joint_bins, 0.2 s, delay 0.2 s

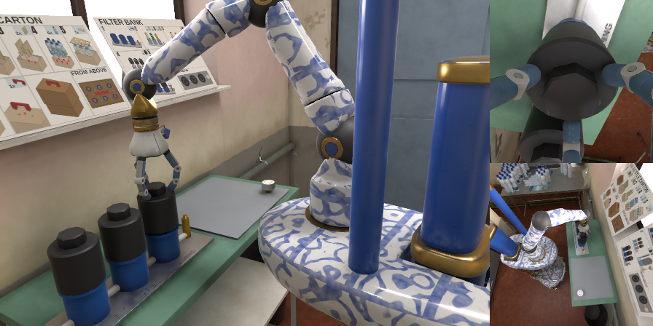R joints 0 27 37 104 -21 55 -130, 451 220 205, 1 0 -100, -100 5 -1, 62, tips 0 -39 147, 34 19 146, -34 20 146. Torso joints 564. Base. Camera -276 679 541, 64 -70 -32, -75 -66 -5

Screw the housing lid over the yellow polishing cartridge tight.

128 128 129 128 128 128 126 90 128 130 128 127 127 128 129 127 128 128 128 128 128
